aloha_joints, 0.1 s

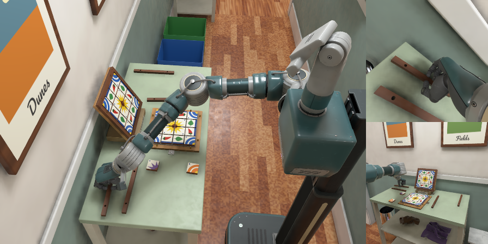R joints 84 4 -108 58 58 -52 70, 698 83 12, 0 0 -100, 100 4 0, 4, tips 18 33 106, 19 59 109, 6 44 67, -9 40 59, -21 40 53. Torso joints 707. Base. Camera 357 698 1105, 7 -67 -74, -100 -9 0
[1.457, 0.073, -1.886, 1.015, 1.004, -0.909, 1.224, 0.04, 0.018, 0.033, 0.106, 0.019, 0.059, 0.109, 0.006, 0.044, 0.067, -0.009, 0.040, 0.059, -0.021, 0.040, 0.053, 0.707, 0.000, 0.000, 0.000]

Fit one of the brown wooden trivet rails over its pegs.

[1.502, 0.153, -1.871, 1.156, 1.010, -0.913, 1.184, 0.00, 0.018, 0.037, 0.104, 0.020, 0.053, 0.105, 0.006, 0.044, 0.064, -0.010, 0.041, 0.057, -0.021, 0.040, 0.053, 0.707, 0.000, 0.000, 0.000]
